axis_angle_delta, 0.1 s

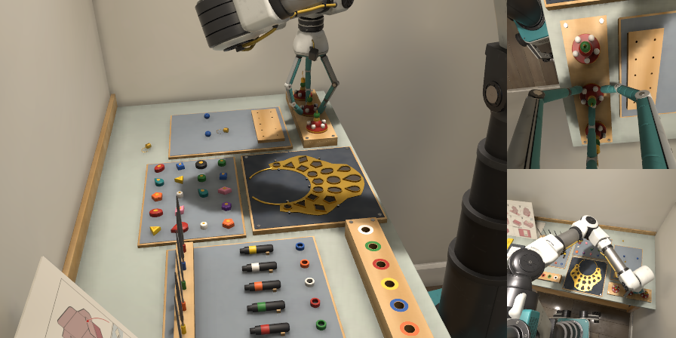R -428 -260 35, 1 0 -100, -71 -70 0, 43, tips 0 -27 199, 24 14 199, -25 15 199. Base. Camera 787 -716 658, -83 21 -53, 27 96 -4

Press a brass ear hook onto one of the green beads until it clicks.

position: 0.1 -0.1 0.0; rotation: 0.02 -0.01 -1.00 3.5; gripper: 2.8; thumb: 0.0 1.1 -0.3; index: -1.3 -0.8 -0.3; middle: 1.4 -0.9 -0.4
base: 0.0 0.0 0.0
